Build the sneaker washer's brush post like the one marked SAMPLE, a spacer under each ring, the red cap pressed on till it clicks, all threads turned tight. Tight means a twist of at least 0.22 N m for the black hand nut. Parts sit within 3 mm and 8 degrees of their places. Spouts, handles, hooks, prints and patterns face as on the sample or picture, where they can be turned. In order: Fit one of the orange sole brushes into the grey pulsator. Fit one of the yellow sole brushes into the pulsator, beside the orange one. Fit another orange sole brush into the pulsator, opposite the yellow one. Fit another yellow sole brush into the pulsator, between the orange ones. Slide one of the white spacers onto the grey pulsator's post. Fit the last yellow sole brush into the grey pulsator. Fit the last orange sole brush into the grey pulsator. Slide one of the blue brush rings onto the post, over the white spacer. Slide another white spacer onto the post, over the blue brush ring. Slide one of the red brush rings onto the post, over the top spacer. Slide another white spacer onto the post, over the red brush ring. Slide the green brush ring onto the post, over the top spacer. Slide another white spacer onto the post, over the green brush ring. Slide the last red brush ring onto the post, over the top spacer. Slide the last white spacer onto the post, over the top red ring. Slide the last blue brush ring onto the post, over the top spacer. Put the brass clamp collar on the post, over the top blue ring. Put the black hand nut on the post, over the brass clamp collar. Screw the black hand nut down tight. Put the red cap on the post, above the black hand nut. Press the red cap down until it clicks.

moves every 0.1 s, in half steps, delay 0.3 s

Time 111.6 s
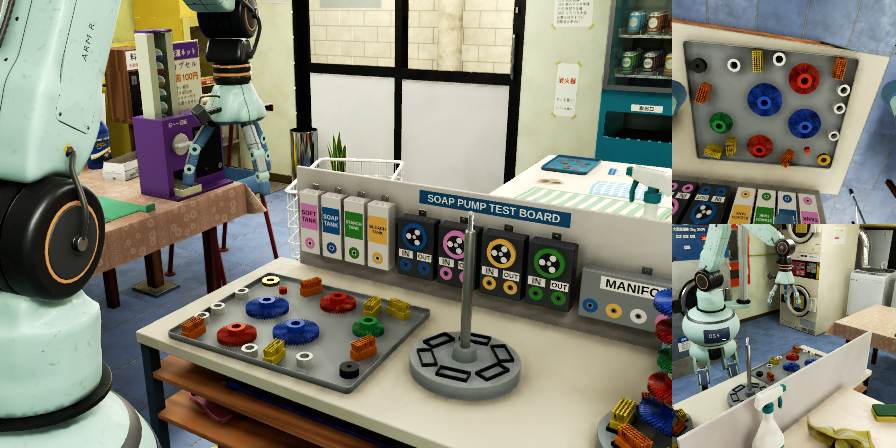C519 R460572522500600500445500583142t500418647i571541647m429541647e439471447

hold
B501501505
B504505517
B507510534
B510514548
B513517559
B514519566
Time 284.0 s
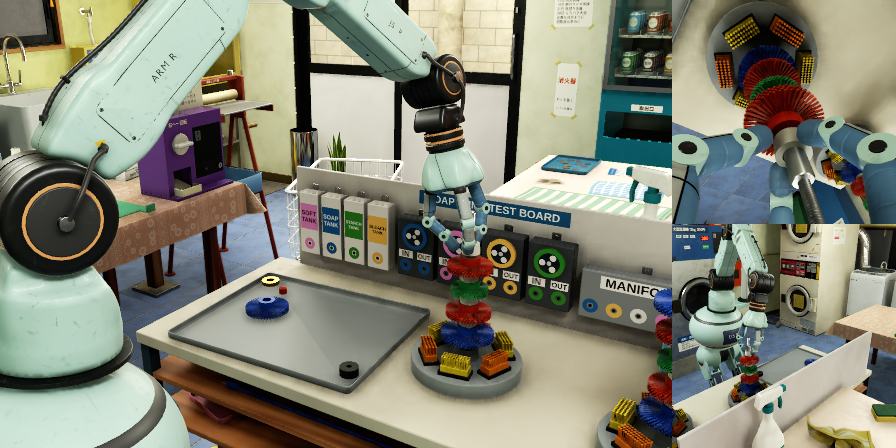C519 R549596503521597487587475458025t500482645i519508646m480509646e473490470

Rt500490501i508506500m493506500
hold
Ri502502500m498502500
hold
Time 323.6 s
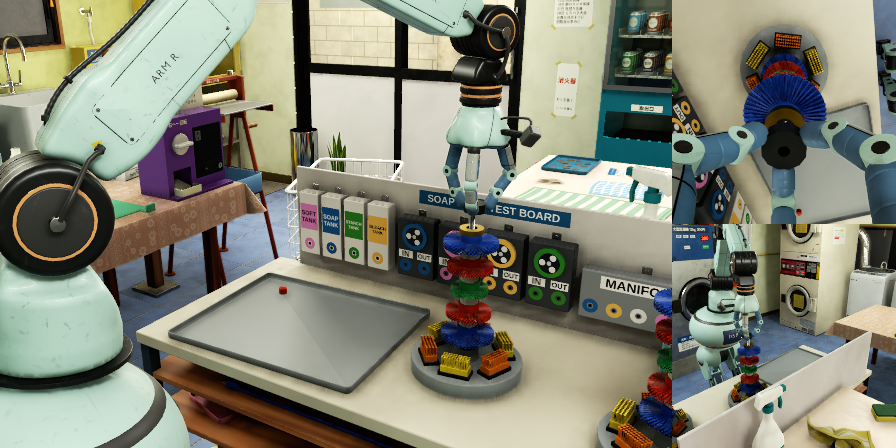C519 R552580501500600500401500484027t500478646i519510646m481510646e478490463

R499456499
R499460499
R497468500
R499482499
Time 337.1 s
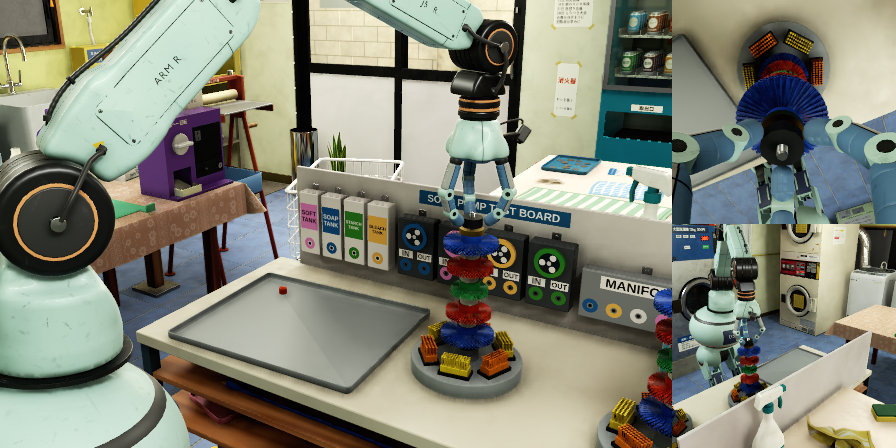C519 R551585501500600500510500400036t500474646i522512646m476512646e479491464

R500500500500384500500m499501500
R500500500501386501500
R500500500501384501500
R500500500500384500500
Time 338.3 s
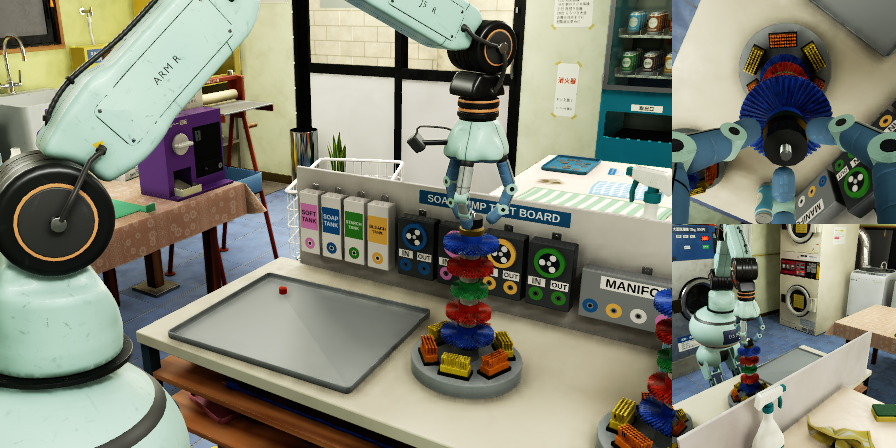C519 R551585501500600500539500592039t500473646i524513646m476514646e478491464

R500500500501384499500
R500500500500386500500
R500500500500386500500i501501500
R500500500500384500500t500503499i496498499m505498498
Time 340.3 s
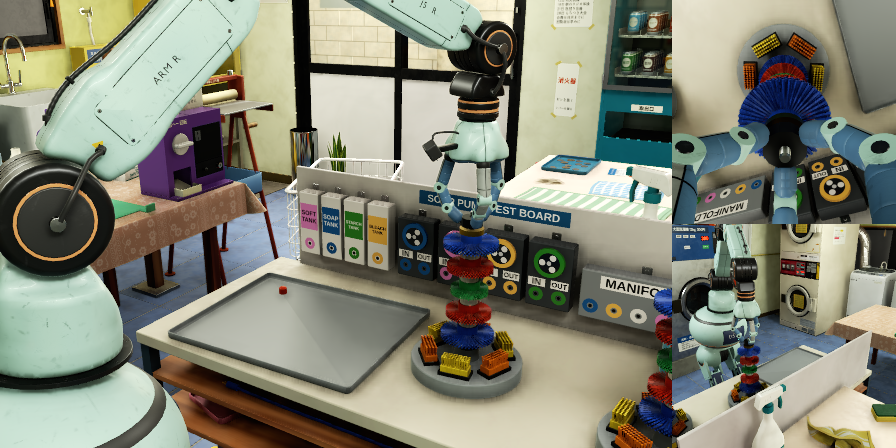C519 R551585501500600500503500600027t500479646i519510646m481512646e478491464

R503500500500616500500
R501500499500618500500m507492496
R501500499500616500500
R503500497500616500500
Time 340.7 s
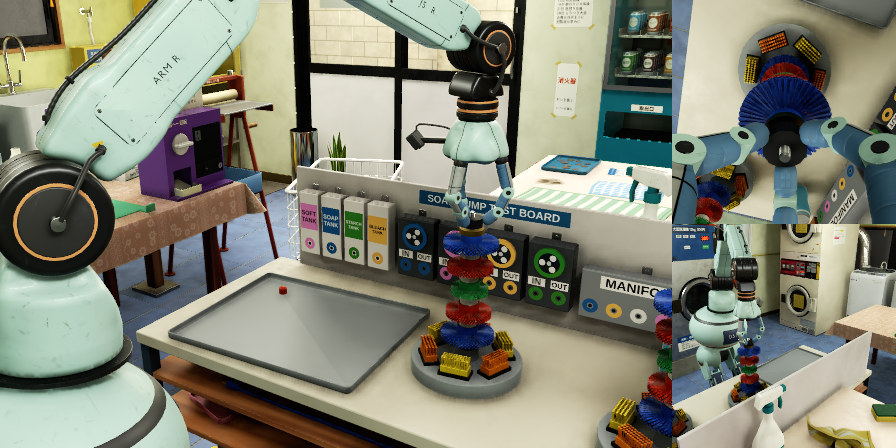C519 R551585501500600500579500562027t500479646i520510646m482512646e478491464

R503500497499616501500
R500500497499616501500
R500500497499614499500
R500500497499618499500
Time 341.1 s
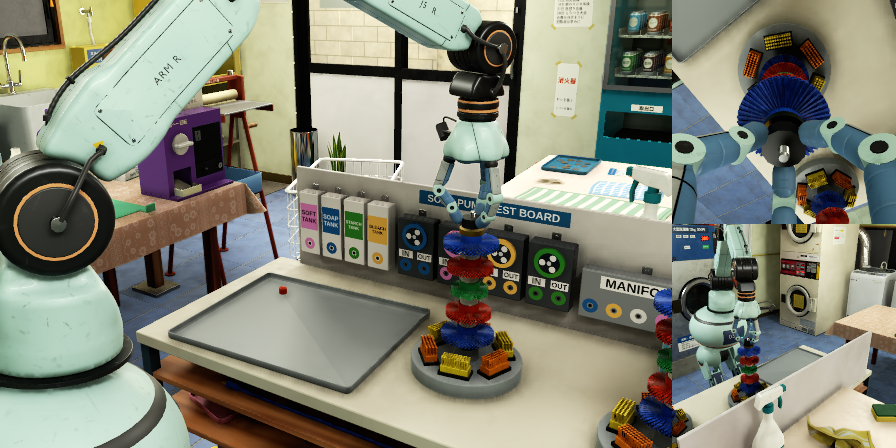C519 R551585502500600500599500490027t500479646i519510646m481511646e479491464

R500500497500616500500
R500500497500616500500
R500500497499614501500
R499500499499616501500
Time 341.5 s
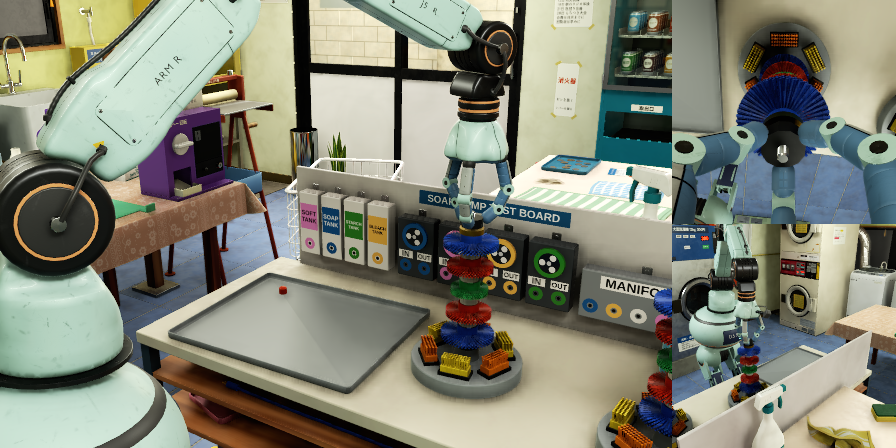C519 R551585502500600500545500411027t500478646i519509646m481511646e479491464

R499500499499612499500
R499500499499594499500
R500500500500570500500
R500500500499540501500
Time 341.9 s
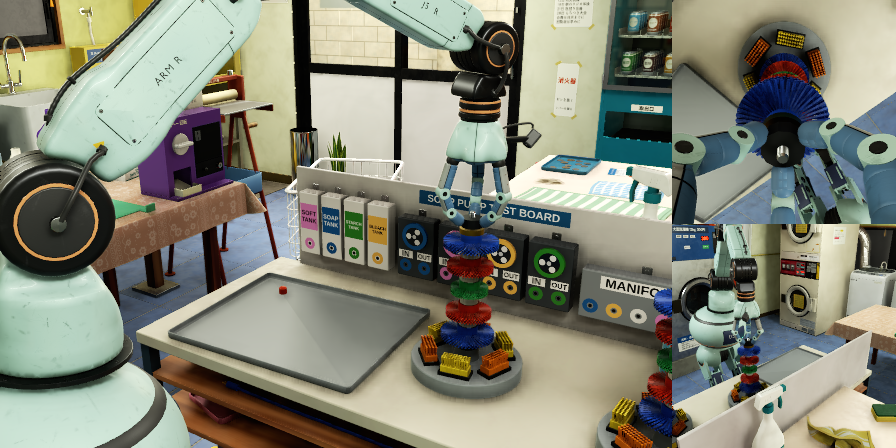C519 R551585501500600500461500408027t500478646i518509646m480510646e479491464

Rt501505498i495498498m505496498
hold
hold
Rm506496497
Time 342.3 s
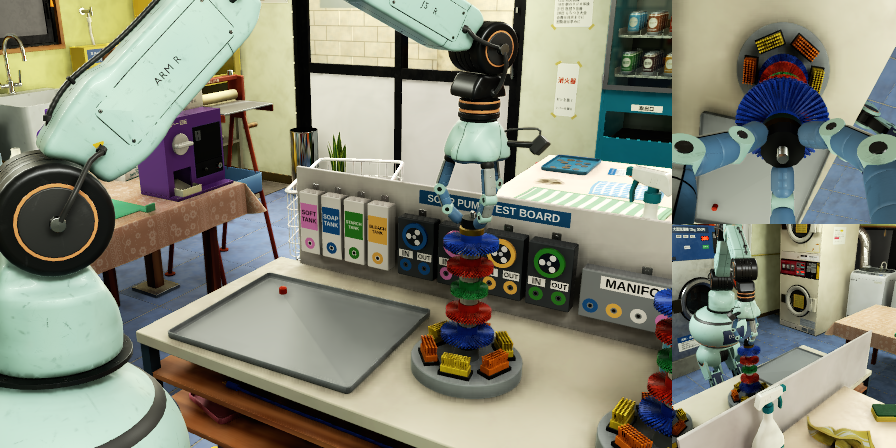C519 R551585501500600500426500433027t500478646i518510646m480510646e479491464

hold
hold
R500502500
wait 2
R500500500500498500500t500504498i496498498m504497498
R500500500500492500500t500501499i498499499m501499499
R500500500500472500500t500499500i501500500m499500500
R500500500500448500500t500497500i503501500m498502500
R500502500501420501500t500496500i504502500m497502500
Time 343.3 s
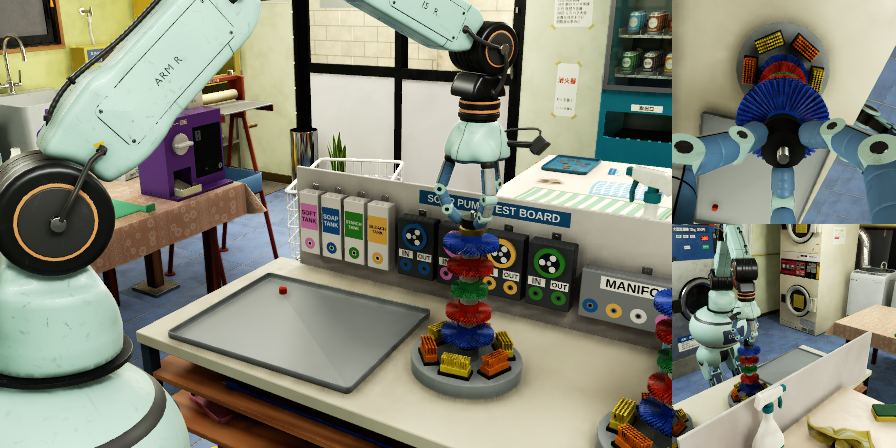C519 R551585501500600500426500432028t500478646i519510646m480511646e479491464

R500502500501396501500m498502500
R500500500501386499500m499501500
R500498500501384499500
R499500499500386500500t500499500i501501500m500501500
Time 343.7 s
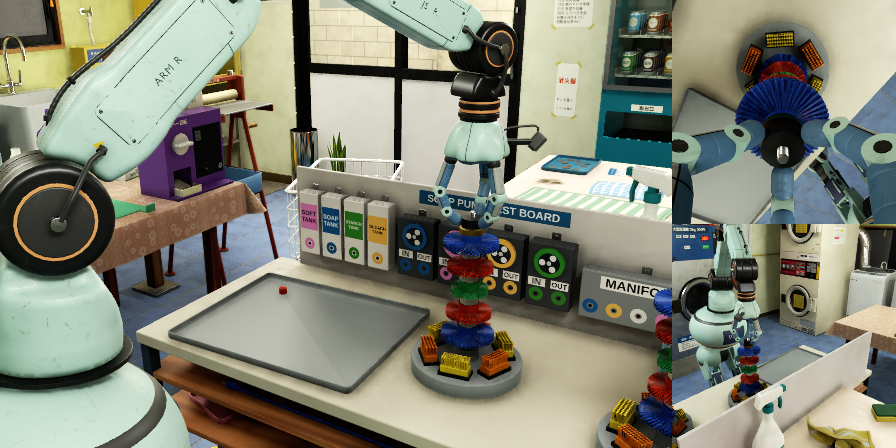C519 R551585501499600500457499410034t500475646i521511646m477512646e479492464

R500500500501386501500t500499501i501501501
R500500500501386501500
R500500500500384500500
R500500500500384500500
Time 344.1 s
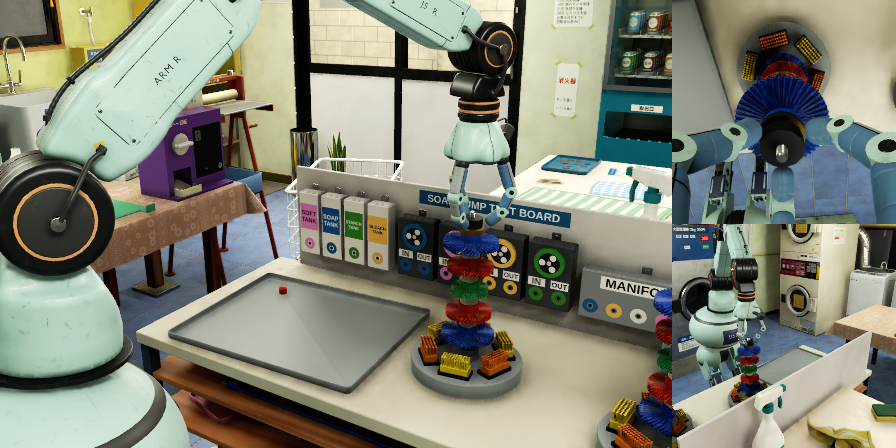C519 R551585501500600500542499409038t500473646i523513646m476513646e479491464

R500500500501384501500
R500500500501384501500
R500500500501384499500
R500500500501386499500
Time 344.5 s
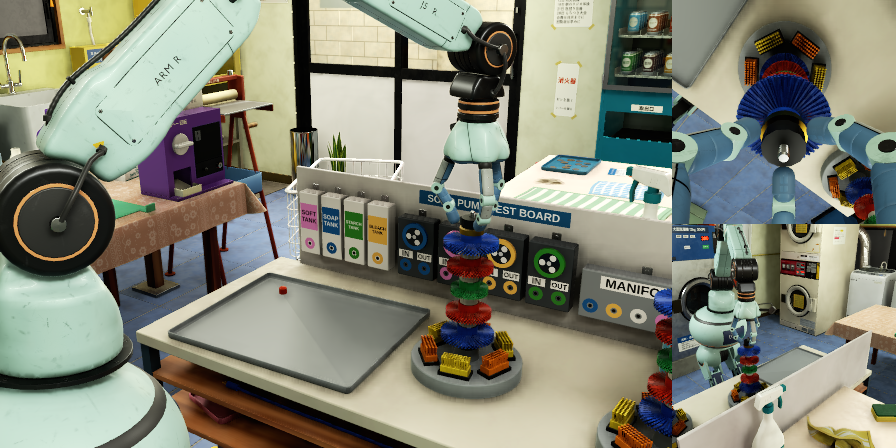C519 R551585501500600499597500474039t500472647i524513647m476514646e479491464

R500498500500386500500
R500500500500384500500
R500500500500384500500
R500500500500384500500
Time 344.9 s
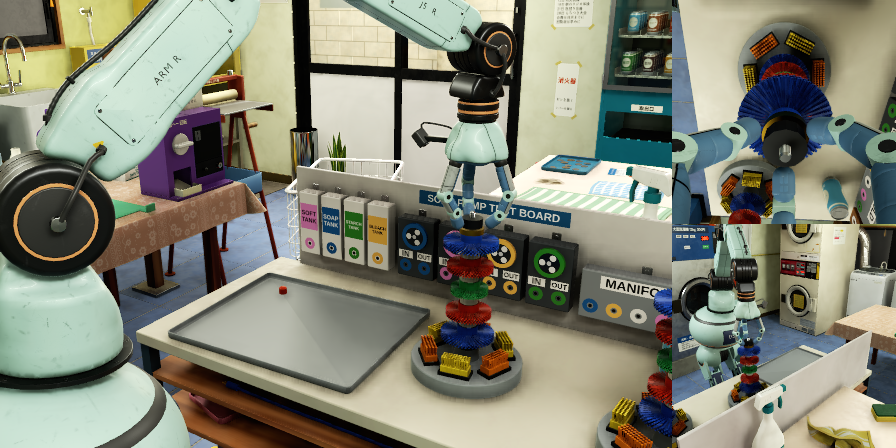C519 R551585501501600500582499557039t500472647i524513647m476514646e478491464

R500500500500384500500
R500500500500384500500
R500500500500384500500
R500500500500384500500
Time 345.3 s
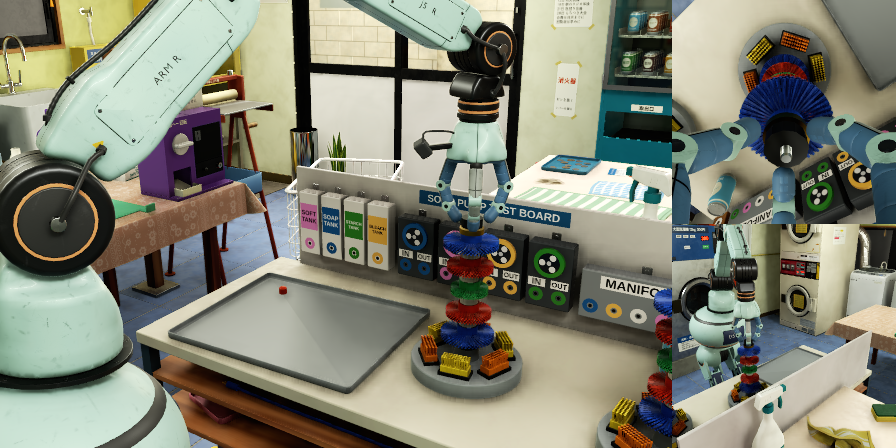C519 R551585501501600500508500600039t500472647i524513647m476514646e478491464

R500500500500384500500t500501499i499500499
R500500500501384501500t500505499i495497498m504498499
R500500500501388501500t500505500i496498500m504498500
R500500500500408500500
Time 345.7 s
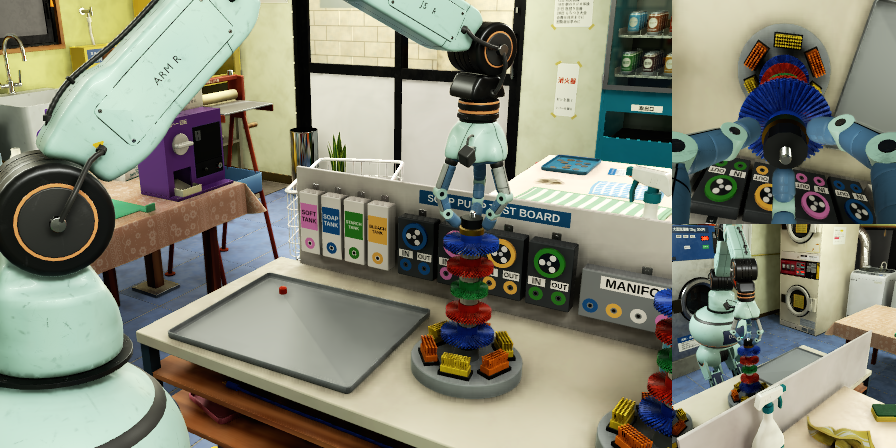C519 R551585501500600500428500569039t500472647i524513647m476514646e479491464

R500500500500436500500t500504501i497499501m499501501
R500500500500488500500t500501499i499499499m501499499
R500500500500542500500t500504498i495497498m506497498
R500500500500582500500t500505497i494496497m508495497
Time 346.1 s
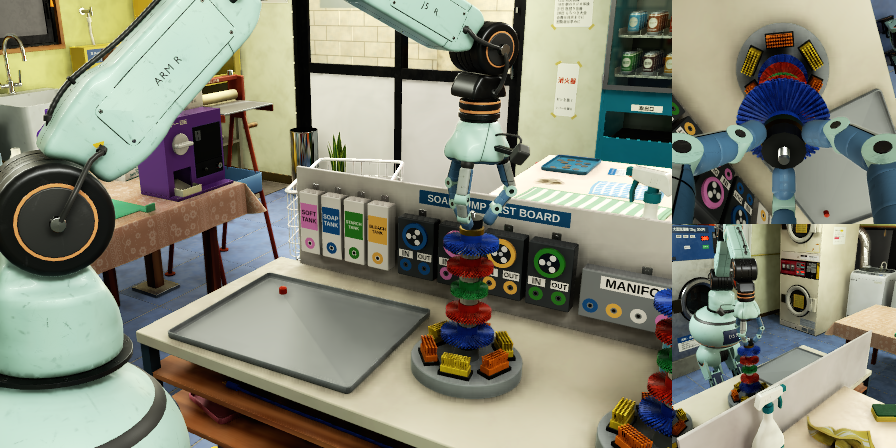C519 R551585501500600500400500496032t500477647i520512646m478512646e479491464

R500500500499606499500
R500500500499614499500t500506498i492497497
R500500500500616500500t500507498i491496497m508494497
R500500500500616500500t500508497i490496495m509493496
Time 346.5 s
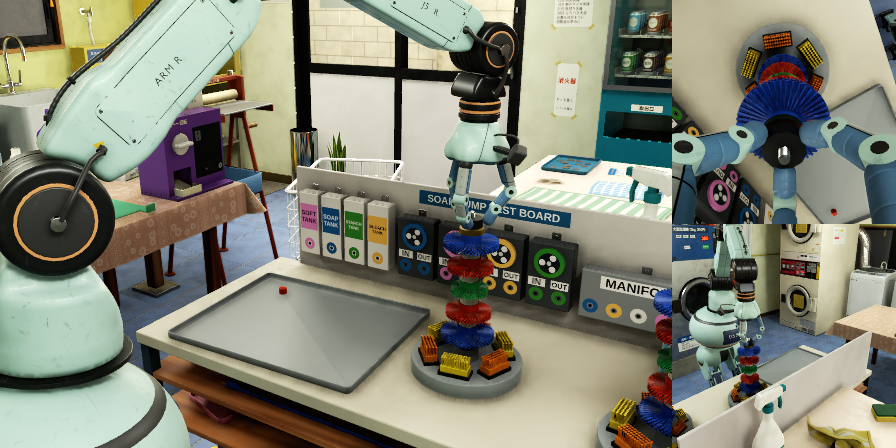C519 R551585501499600500400499508029t500478646i519510646m480512646e479491464

R500500500500616500500i489495495
R501500501500616500500
R503500500499616501500
R503500500499614501500
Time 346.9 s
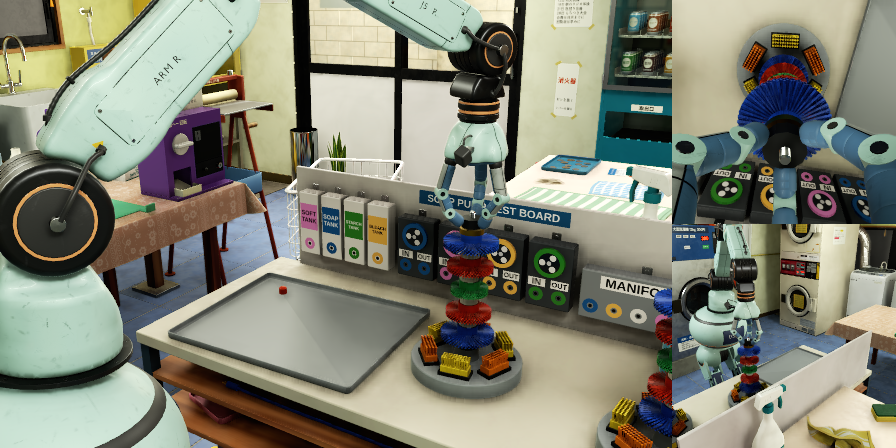C519 R551585501500600500450500586028t500479646i519510646m481512646e479491464

R503500500499614499500
R501500499499618499500
R501500499500616500500
R501500499500616500500
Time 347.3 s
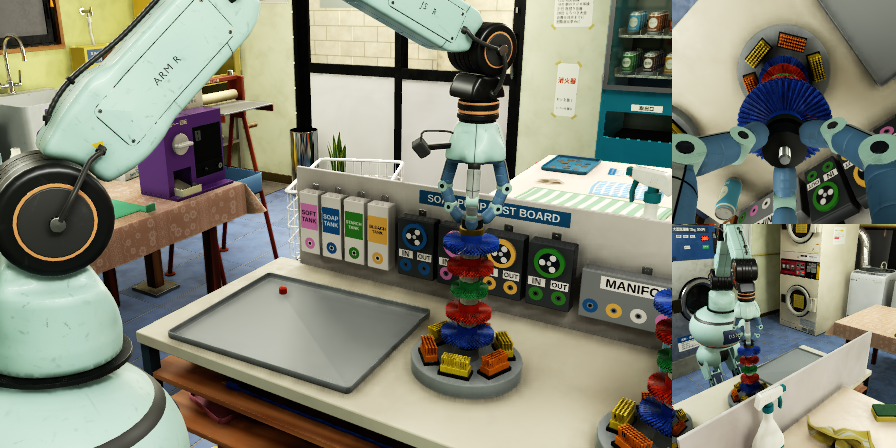C519 R551585501500600500534500594027t500479646i519510646m481512646e479491464

R501500499500618500500
R501500499500614500500i489497496m507493496
R503500497500614500500
R503500497499616501500
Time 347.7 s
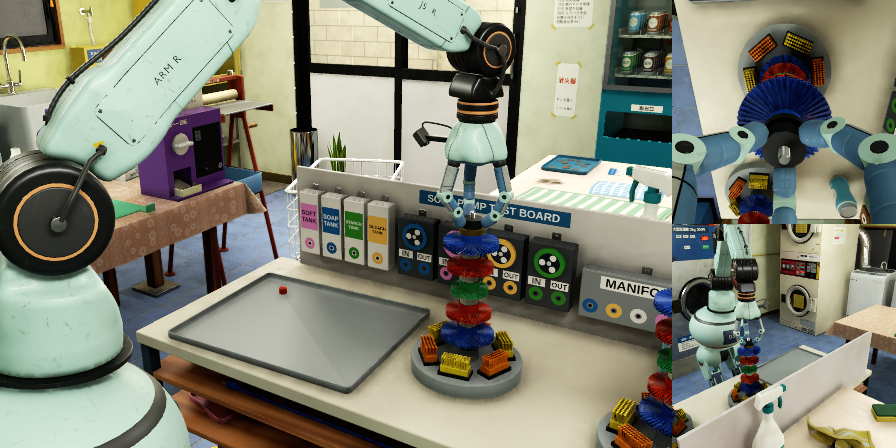C519 R551585502500600500595500533028t500479646i519510646m481511646e479491464

R500500497499616501500
R500500497500616500500
R500500497499616499500
R500500497497616500500
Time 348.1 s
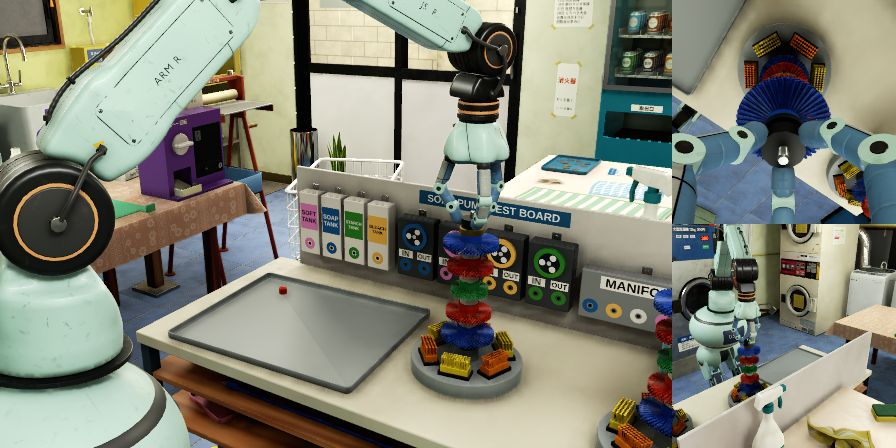C519 R551585502500600500586500449028t500478646i519510646m480511646e479492464

R500500497500614500500
R500500497500618500500
R499500499499614501500i491496496m510495496
R499500499499594501500
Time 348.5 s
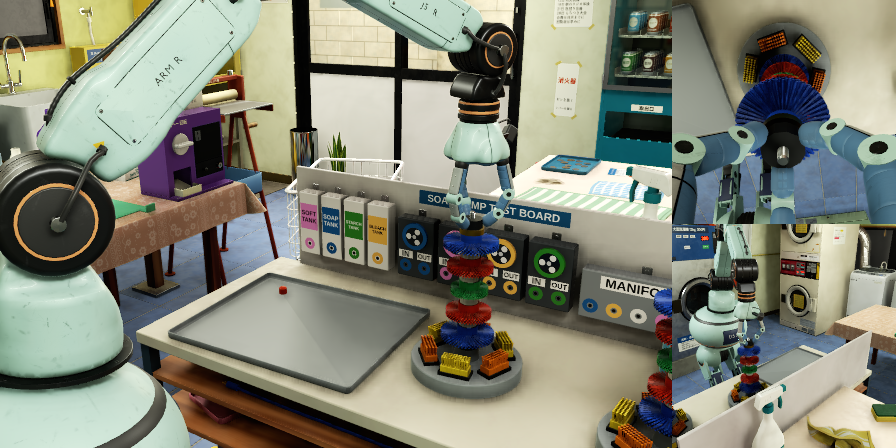C519 R551586502500600500515500401028t500478646i518510646m480510646e479492464

R499500499499568499500
R499500499499538499500
R500500500500512500500
R500500500
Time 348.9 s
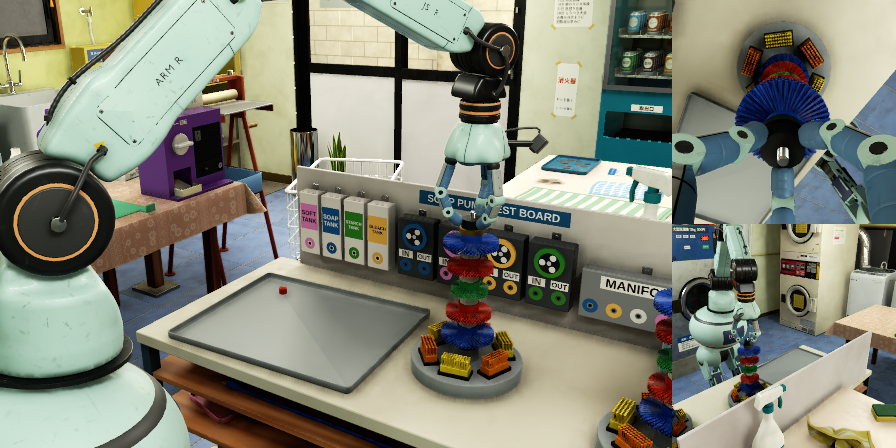C519 R552586501499600500444500417027t500478646i518510646m480510646e479492464

hold
Rt500506498i494497497m507496497
R500500500500498500500t500502499i498499499m503499499
R500498500500492500500t500499500i501500500m499501500
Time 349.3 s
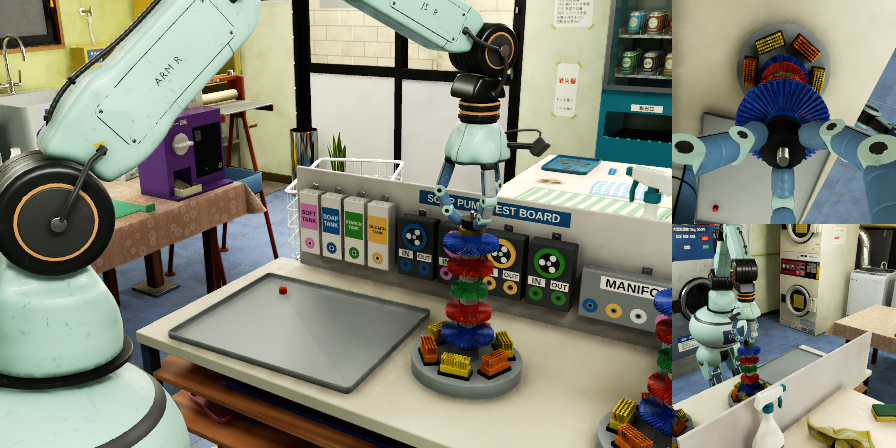C519 R552586501500600500426500433027t500478646i518510646m480511646e479491464

R500500500500472500500t500497500i502501500m497502500
R500500500500448500500t500496500i503502500m497502500
R500500500500420500500
R500500500500398500500t500498500i503502500m499501500
R500500500501386501500t500499500
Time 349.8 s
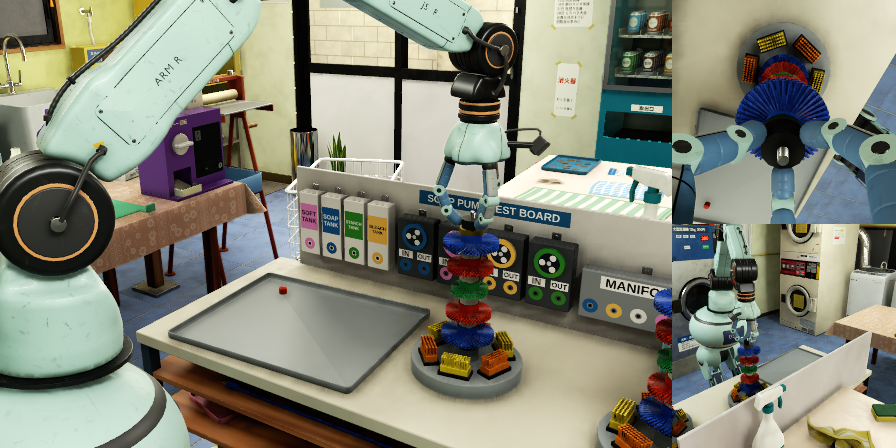C519 R552586501500600500433500426031t500477646i519511646m478512646e479491464

R500500500501384501500t500499500
R500500500501384499500i501501500
R500500500501386499500
R500500500500384500500
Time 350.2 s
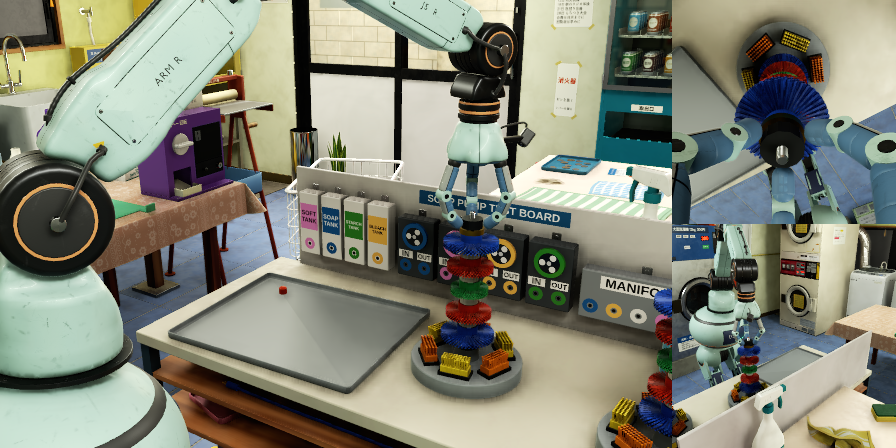C519 R551585501500600500499500400037t500473646i522513646m476513646e479492464

R500500500500384500500
R500500500501386501500
R500500500501384501500
R500500500500386500500
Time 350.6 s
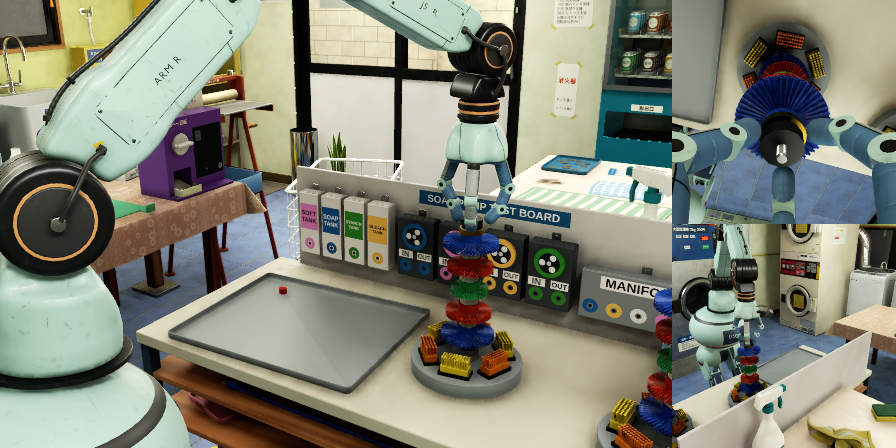C519 R551586501500600500576500436039t500473646i523514646m476513646e479491464

R500500500500384500500
R500500500500386500500
R500500500500386500500
R500500500500384500500
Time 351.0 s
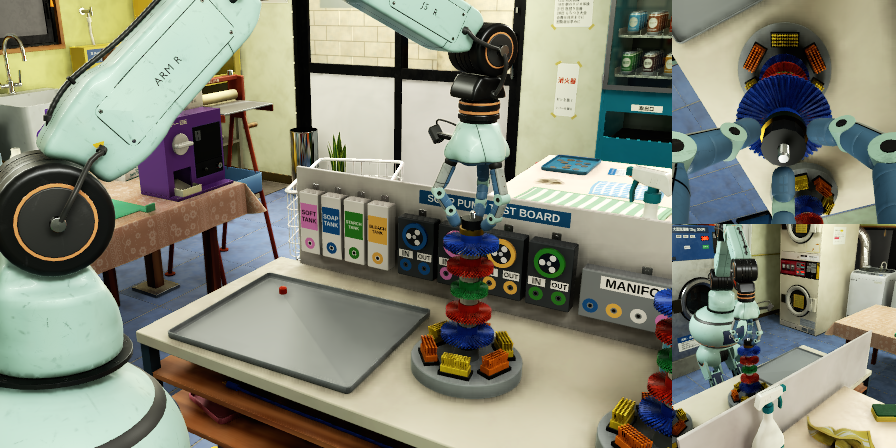C519 R551586501500600500598500518039t500473646i523514646m476513646e479491464

R500500500501384501500
R500500500501382501500
R500500500500384500500
R500500500501386499500
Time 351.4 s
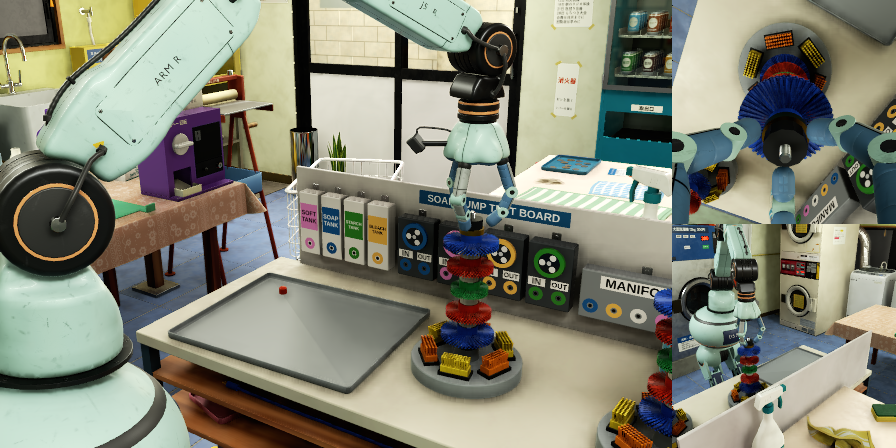C519 R551586501500600500559500581039t500473646i523514646m476513646e479491464

R500500500501386499500
R500500500500386500500
R500500500500384500500i501500500m500501500
R500500500500386500500t500504499i496497499m505498499
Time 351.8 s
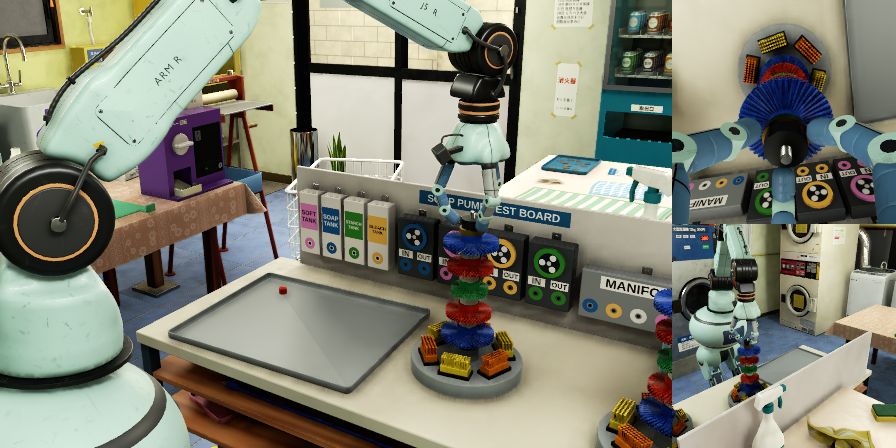C519 R551586501500600500464500593039t500473646i523514646m476513646e479491464

R500500500500390500500t500504500i497498500m503498500
R499500501500404500500t500504501i497498501m503498501
R500500500500434500500t500503501i498499501m499501501
R500500500500486500500t500504500i497498500m499501500
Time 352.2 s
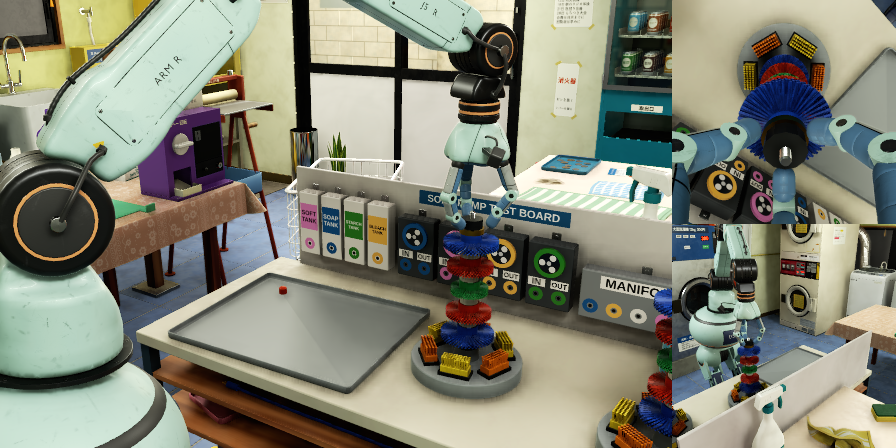C519 R552586501500600500406500533037t500473646i523513646m477513646e479491464

R500500500500540500500t500503499m504498499
R499500499500580500500t500507497i492496496m510494496
R499500499500600500500t500510495i487494494m514492494
R500500500500608500500t500511495i486494493m514491493
